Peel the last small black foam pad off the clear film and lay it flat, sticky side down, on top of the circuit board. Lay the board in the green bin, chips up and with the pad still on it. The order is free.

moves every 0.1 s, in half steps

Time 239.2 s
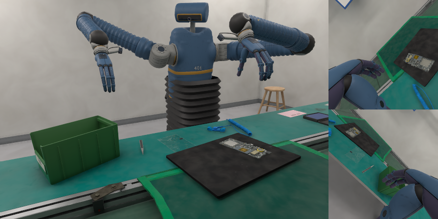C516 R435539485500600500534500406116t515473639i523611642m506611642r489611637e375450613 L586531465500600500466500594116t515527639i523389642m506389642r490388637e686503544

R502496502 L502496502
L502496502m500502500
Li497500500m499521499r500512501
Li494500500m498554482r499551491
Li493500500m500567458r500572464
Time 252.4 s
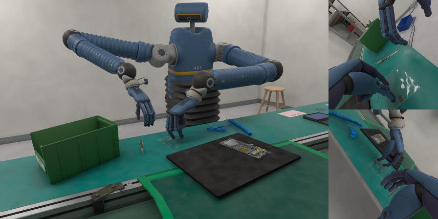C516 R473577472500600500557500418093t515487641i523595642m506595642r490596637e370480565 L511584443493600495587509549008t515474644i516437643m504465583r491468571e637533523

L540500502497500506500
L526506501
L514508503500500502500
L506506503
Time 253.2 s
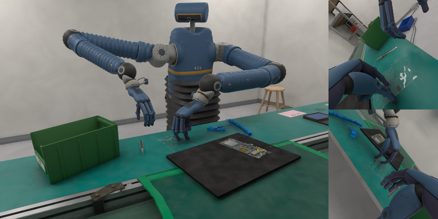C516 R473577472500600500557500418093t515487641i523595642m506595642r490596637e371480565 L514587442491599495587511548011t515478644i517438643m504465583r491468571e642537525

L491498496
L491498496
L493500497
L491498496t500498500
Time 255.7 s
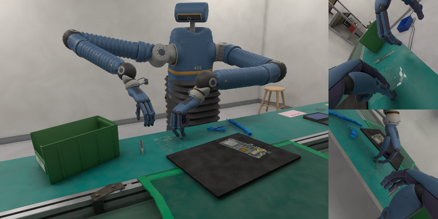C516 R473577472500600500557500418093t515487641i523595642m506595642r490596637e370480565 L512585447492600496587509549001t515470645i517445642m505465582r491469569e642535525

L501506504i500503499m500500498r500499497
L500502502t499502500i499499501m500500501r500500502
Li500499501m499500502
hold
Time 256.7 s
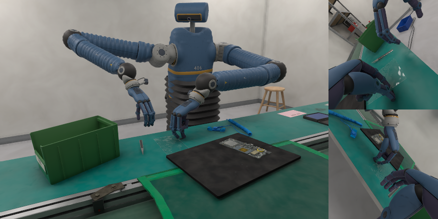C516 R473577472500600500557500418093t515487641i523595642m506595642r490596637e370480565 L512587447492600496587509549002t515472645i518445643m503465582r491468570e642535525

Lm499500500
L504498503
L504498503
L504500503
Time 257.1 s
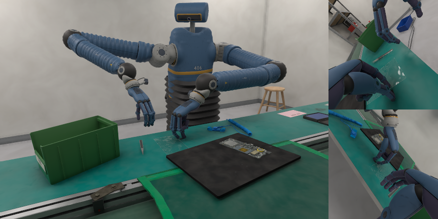C516 R473577472500600500557500418093t515487641i523595642m506595642r490596637e370480565 L513587447492600496587509549002t515472645i519445643m503465582r491468570e642535525

hold
L502498502t500500499m499500500
hold
R502496500 Li501500500
R505496487500500502500 Lt500501500m499500500
R507498467499502504500 L500498502t500502500
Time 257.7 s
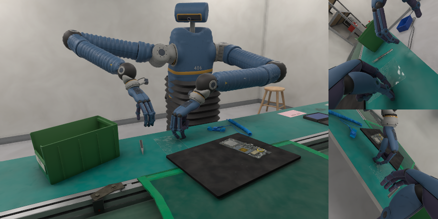C516 R473577472500600500557500418093t515487641i523595642m506595642r490596637e370482564 L513587447492600496587509549001t515471644i519445643m502465582r491468570e642535525

R511502445501502504500 L500500502
R512502427501504506500 Lm499500500
R513504421501504506500 Lt500502500
R515506425501504506500
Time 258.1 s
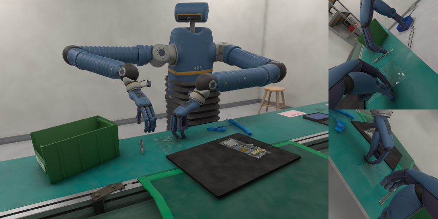C516 R475578456496600502555504417093t515487641i523595642m506595642r490596637e371506554 L512587447492600496587509549002t515472644i520445643m501465583r491468570e642535525

R513516441501502506500
R510526459501502506500 Lm499500500
R506528479 Li501500500
R503522494499502504500
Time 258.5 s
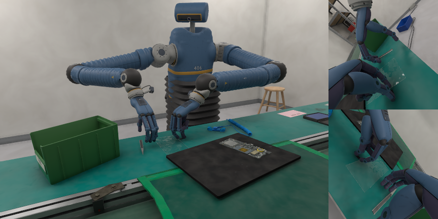C516 R476584446493600503554507416093t515487641i523595642m506595642r490596637e376527546 L512587447492600496587509549002t515472644i520445643m501465583r491468570e642535525

R502510502 Lm498500500
Lm499500500
Lt501501500
hold
Lr500501500
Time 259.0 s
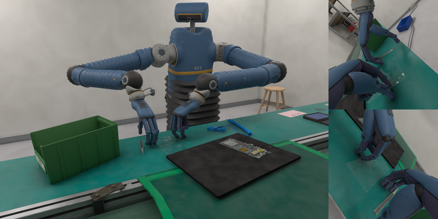C516 R477586446491600503553507416093t515487641i523595642m506595642r490596637e376528546 L513587447492600496587509549002t515472644i521445643m500465583r491468571e642535525

R500496502
Lt500502500r499501500
R500496502 Li501500500m501500500
Lm500501500
Lm500501500
Lm499500500
Li499500500
R502498502 L500498502t500504500i499498500
R502500502 L498498502
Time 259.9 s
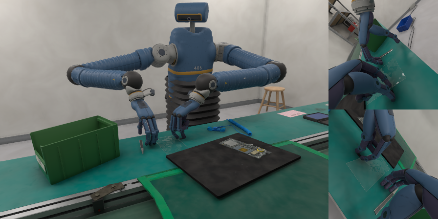C516 R476586446491600503553507416093t515487641i523595642m506595642r490596637e376528546 L512587447492600496587509549003t515473644i522444643m500465583r490469571e642535525

R504502503
R504500503 Lr499500500
R507500505
R509500506 Lr501500500
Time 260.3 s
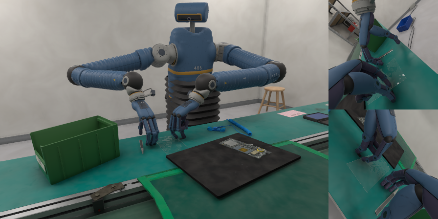C516 R477586447492600502553506415093t515487641i522595642m506595642r490596637e376529546 L512587447492600496587509549005t515474644i522443643m500465583r489469571e641535525

R511500506i501501500
R511500506
R511500506 Lr499500500
R511500506 Lm501500500r499500500
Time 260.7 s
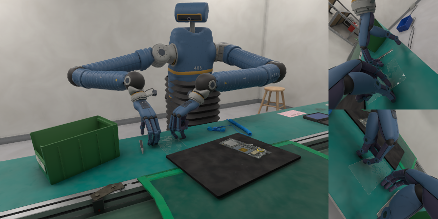C516 R479587447492600502553506415093t515487641i522595642m506595642r490596637e377530545 L512587447492600496587509549005t515474644i522443643m500465583r489469571e641535525

R509500506i502501500
hold
Ri502501501 Lr501500500
Li499500500
hold
R503502505 L500498502
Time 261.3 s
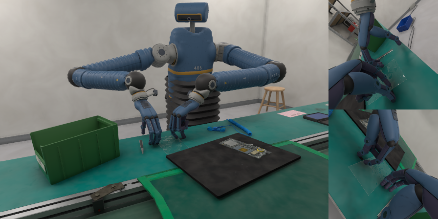C516 R480586447492600502553506415093t515487641i523595642m506595642r490596637e377531545 L512587447492600496587509549005t515474644i521443643m501465583r490469571e641535525

R505502505
R507502505i501502500 L500500502
R509502506
R507502505 Lt500501500i499501500r501500500
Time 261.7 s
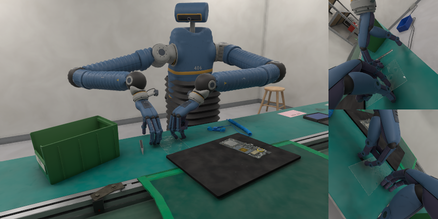C516 R480587448492600502553506415093t515487641i522595642m506595642r490596637e377532545 L512587447492600496587509549006t515475644i521443643m501465583r490469571e641536525

R505502505 Lt501500500
Ri503502500
hold
hold
R505502505i504502501
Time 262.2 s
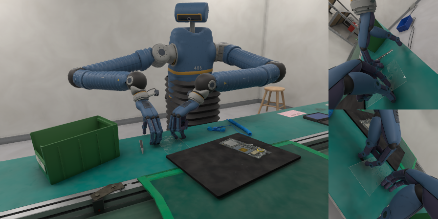C516 R481587448492600502552506415093t515487641i522595642m506595642r490596637e377532545 L512587447492600496587509549006t515475644i520443643m502465583r491469571e641536524

R507502505 Lt501499499
R509502506
R509502506
R509502508i505503500 L500498502
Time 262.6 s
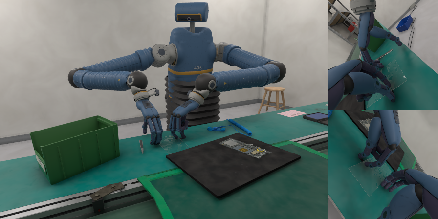C516 R481586448492600502552506415092t515487641i521594643m506595642r490596637e378533544 L512587447493600496587509549004t515473644i520443643m502465583r491469571e641536525

Ri506503500
hold
Ri507503500
Lt501500500
R509502506i508503500
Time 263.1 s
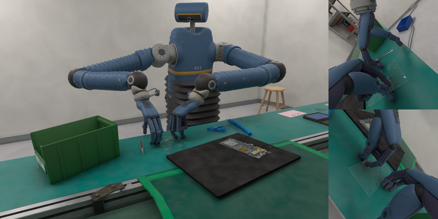C516 R481587448492600502552506414093t515487641i522595642m506595642r490596637e378533544 L512587447493600496587509549005t515474644i520443643m502465583r491469571e641535524

R511502508
Ri504502500
R505502505
Li500501499
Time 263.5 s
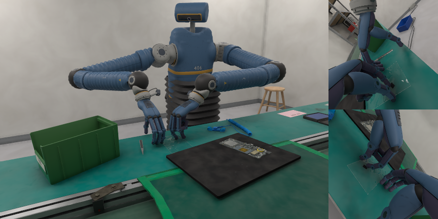C516 R483587448492600502553506415094t515487641i527597642m506595642r490596637e378533544 L512587447492600496587509549005t515474644i520443643m502465583r491469571e641536525

Ri501500500 Lt500501499
Ri500500501
Ri499500501
Ri499499501 L502498502t500501500
R500498502i498499500 L502496502
R494492501i498499500 L500492502i499500500
R477490504502498498500i497499500 L500484502
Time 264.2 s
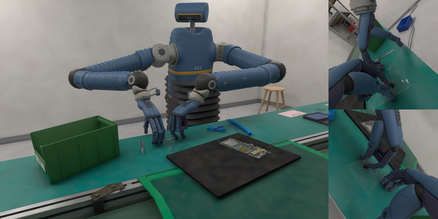C516 R482586448492600502553506416093t515487641i525596642m506595642r490596637e378533544 L512587447492600496587509549005t515474644i520443642m502465583r491469571e641535524

R462488509501496496500i498499500 L499476504498498500500t500498500i499499500m501500500
R455488510499496494500 L493478503498484500500i499502500
R457490510499498494500 L485488501500470502500t500496500i500502499m501500499r500500498e483484493
R466492508501498494500 L482496500500464502500t499499500i499499500m501500500r501500500
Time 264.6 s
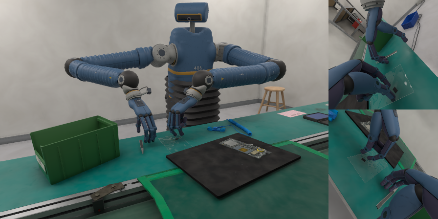C516 R475585450495600502555505417093t515487641i523595642m506595642r490596637e373516551 L510584447493600495583509555003t515472644i520443642m503465583r491469571e640532524

R475494505501498496500 L482498500500466500500i499501500
R487496504 L485504501500476498500t500497500i499501499m500500499r500500499
L491506502500488500500t500501500i499499500m500500501r499500500
L500504502t500501500i499501500m500500501
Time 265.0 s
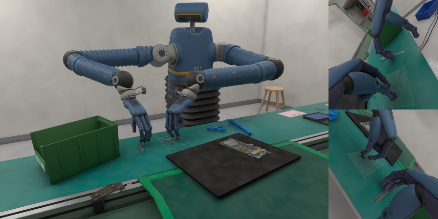C516 R470585450498600503556504417093t515487641i523595642m506595642r490596637e372508553 L507585446494600494569509571001t515471644i519444641m503465582r491469570e637532523

Lt500498500i500501500m501500500r501500500
L502496502498500500500t500496500i500502499m501500498r500499497
Lr500500496
Lt499502500i499500501m500500501r500500501
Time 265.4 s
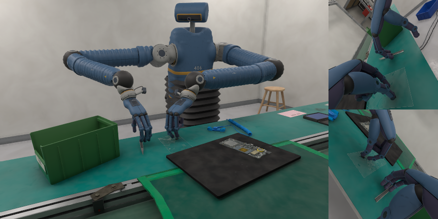C516 R470584450498600503556504417093t515487641i523595642m506595642r490596637e371508553 L507585447494600493569509572000t515469644i519445641m504465582r491468568e637532523

R500496502 Lt499500500i499499501m500500501
Lt500498500i499500500m500500498r500499500
L504496503t499502500i499500500m501500500r500500501
L507498505t499500500
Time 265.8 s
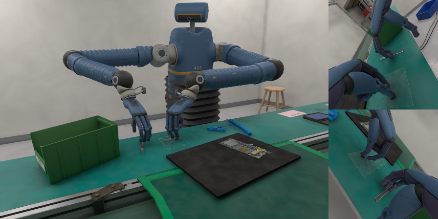C516 R470584450498600503556504417093t515487641i523595642m506595642r490596637e371508553 L507585447494600493569509572000t515469644i517444642m505465581r491468569e637532523

L509500506t500498500i500502499m500500498r500500499
L505500505r500500496
R502496502 L501500504i500502499
Li499501500m500500497r500499497
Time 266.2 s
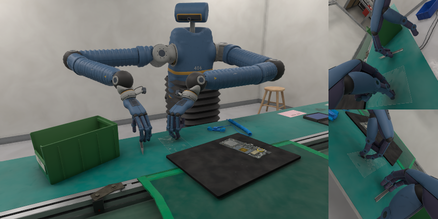C516 R470584450498600503556504417093t515487641i523595642m506595642r490596637e371508553 L508586447494600493569509572000t516468645i517446641m505465581r491468566e638533523

Lr500499498
Lr500499498
Lt499504500i500499501m500501502r500501506
L502496502
Lm500500502r500501505
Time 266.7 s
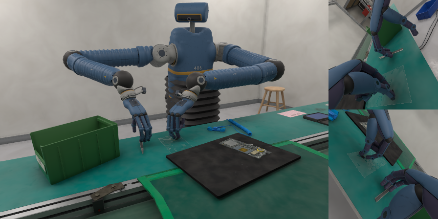C516 R470584450498600503556504417093t515487641i523595642m506595642r490596637e371508553 L508586447494600493569509572000t516471645i517445642m505466581r491468570e638533523

L504498503
L504500503i498500500
hold
L501498504i499500500
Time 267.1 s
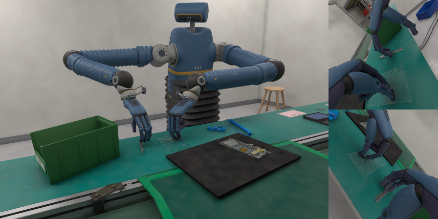C516 R470584450498600503556504417093t515487641i523595642m506595642r490596637e371508553 L508587447494600493569509572001t515471645i516444642m505466582r491469571e639533523

L503498505i500501500
hold
L502498502t499502499
hold
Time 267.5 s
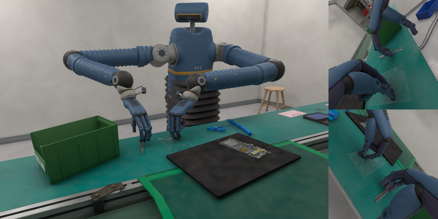C516 R470584450498600503556504417093t515487641i523595642m506595642r490596637e371508553 L509587447494600493569509572001t516471644i516444642m505466581r491469571e639533523

hold
Lt498503500
hold
L500496502i500501500m499500500
